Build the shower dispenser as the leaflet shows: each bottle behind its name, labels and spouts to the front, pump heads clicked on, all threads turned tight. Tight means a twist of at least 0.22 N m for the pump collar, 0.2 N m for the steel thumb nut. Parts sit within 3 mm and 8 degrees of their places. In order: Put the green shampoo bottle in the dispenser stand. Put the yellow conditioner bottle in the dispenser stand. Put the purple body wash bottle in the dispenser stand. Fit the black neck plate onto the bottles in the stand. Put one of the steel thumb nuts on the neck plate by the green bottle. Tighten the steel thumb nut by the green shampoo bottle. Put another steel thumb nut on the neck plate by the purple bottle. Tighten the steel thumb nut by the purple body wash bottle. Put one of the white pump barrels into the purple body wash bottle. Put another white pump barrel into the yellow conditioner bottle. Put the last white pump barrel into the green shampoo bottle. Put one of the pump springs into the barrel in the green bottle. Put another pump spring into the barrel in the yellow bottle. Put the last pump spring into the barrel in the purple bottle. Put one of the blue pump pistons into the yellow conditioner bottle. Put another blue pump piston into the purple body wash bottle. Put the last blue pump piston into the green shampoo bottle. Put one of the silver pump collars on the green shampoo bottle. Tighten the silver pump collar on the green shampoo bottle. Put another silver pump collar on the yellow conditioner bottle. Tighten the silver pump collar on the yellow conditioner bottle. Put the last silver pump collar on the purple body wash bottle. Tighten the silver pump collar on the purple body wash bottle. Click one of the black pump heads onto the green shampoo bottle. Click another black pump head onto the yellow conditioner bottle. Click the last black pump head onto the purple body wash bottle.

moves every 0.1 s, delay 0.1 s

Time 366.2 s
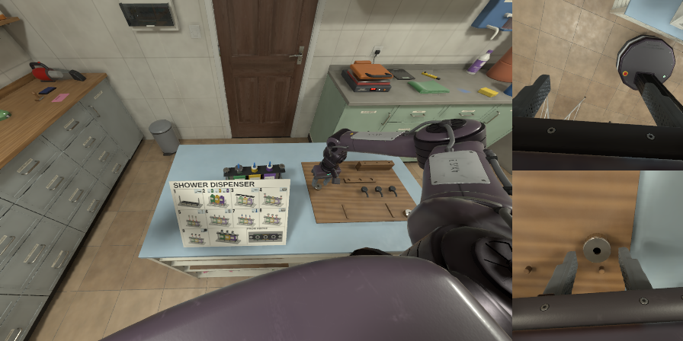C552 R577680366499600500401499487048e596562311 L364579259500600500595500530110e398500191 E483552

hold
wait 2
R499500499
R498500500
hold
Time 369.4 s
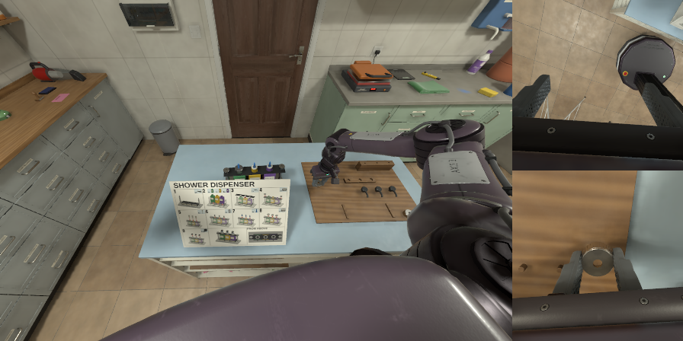C552 R574677367499600500402500479034e596560312 L364579259500600500595500530110e398500191 E483552

R456464502500468499500e484478513
R454463502500467499500
R455464502500466500500
R456464503500466500500
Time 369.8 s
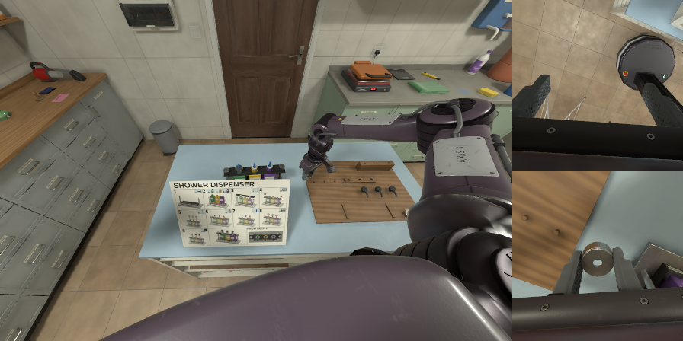C552 R554662368500600501424500434034e590551316 L364579259500600500595500530110e398500191 E483552

R456466503500466500500
R454468502499466500500e473489512
R452471503499464500500
R450476503500462500500
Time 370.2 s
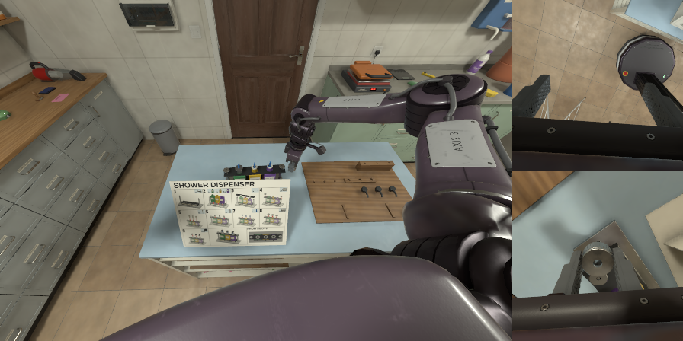C552 R536648370500600501462500407034e582546320 L364579259500600500595500530110e398500191 E483552

R448484503500461500500
R448492504500461500500
R452498503501463500500
R457501502501467500500
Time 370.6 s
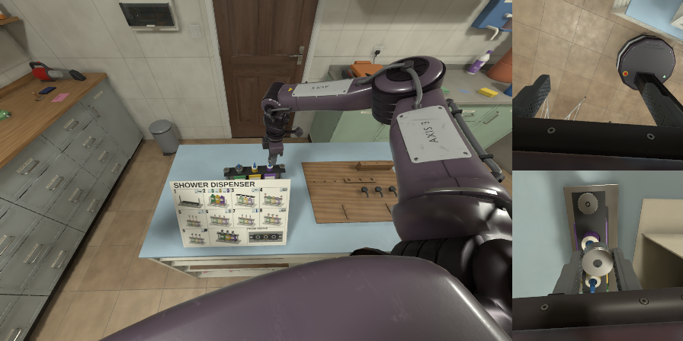C552 R514641372500600500521500402034e564541325 L364579259500600500595500530110e398500191 E483552

R469503502500476500500
R481504501500484501500
R492503500500492501500
hold
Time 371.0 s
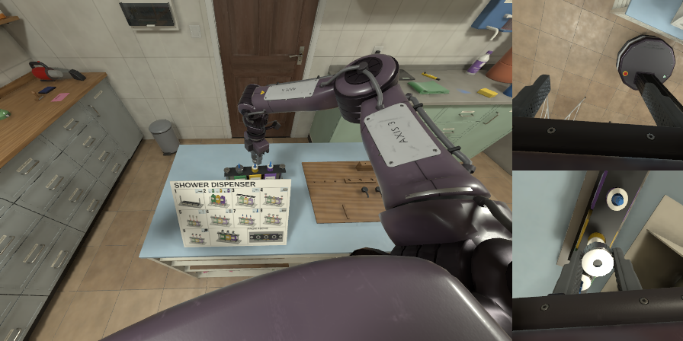C552 R499643373500600500557500418034e550541326 L364579259500600500595500530110e399500191 E483552

hold
hold
hold
hold
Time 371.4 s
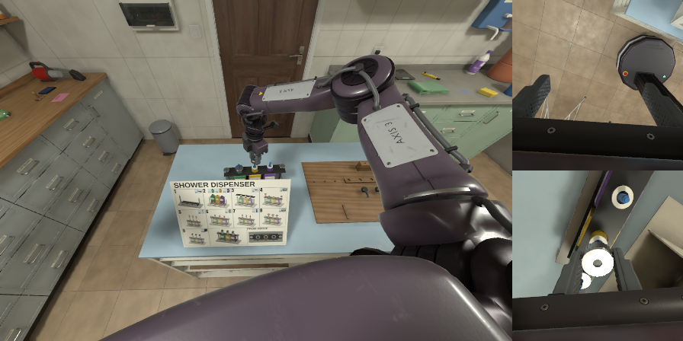C552 R498643373500600500558500419034e549542325 L364579259500600500595500530110e398500191 E483552

hold
R503499499
hold
hold
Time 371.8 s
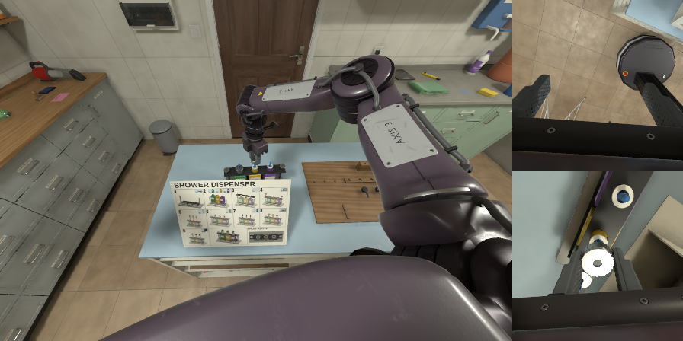C552 R498643373500600500558500419034e549542325 L364579259500600500595500530110e399500191 E483552

hold
hold
R500500498
R499501497
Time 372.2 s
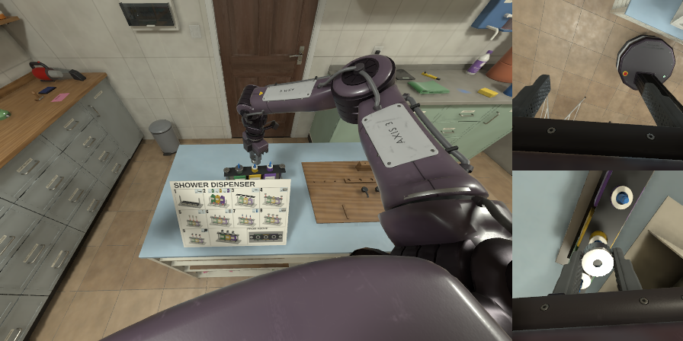C552 R498643373500600500558500418034e549542325 L364579259500600500595500530110e399500191 E483552

R500503497
R501504498
R502505499
R502505499
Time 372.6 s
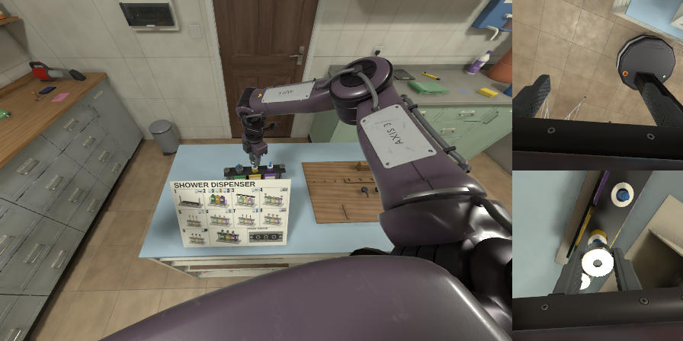C552 R498644372500600500558500418034e549542326 L364579259500600500595500530110e399500191 E483552

R501505499
R501505499
R502505499
R502504499
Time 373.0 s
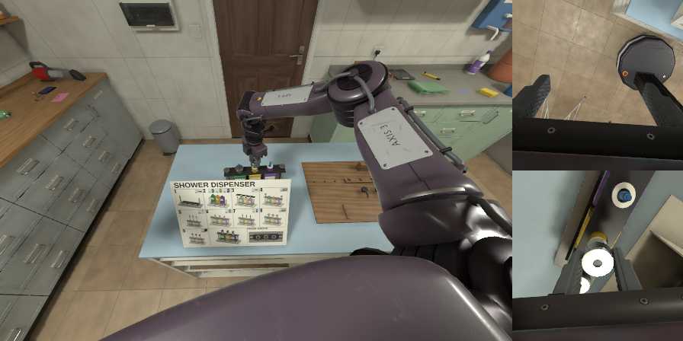C552 R498647372500600500558500419034e548544326 L364579259500600500595500530110e399500191 E483552

R502504499
R501505499
R501505499
R502505499
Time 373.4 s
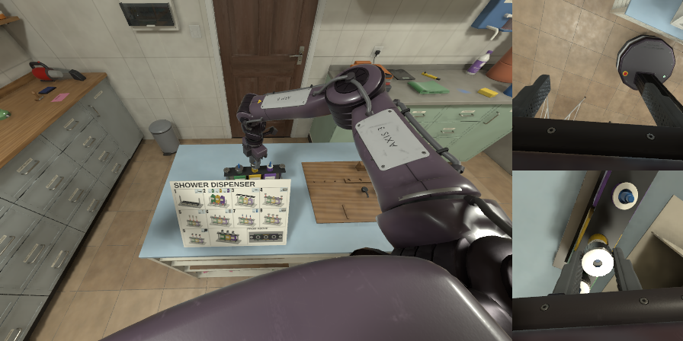C552 R498649372500600500558500418034e547545326 L364579259500600500595500530110e399500191 E483552

R502505499
R501505499
R501504499
hold
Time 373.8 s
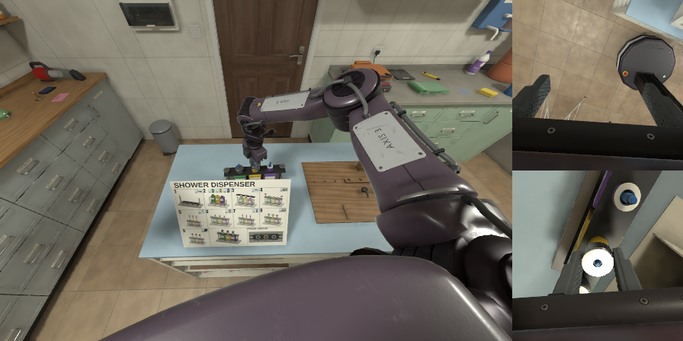C552 R498652372500600500558500418034e547547326 L364579259500600500595500530110e399500191 E483552

R502502498
R502503498
R502504499
R501505499
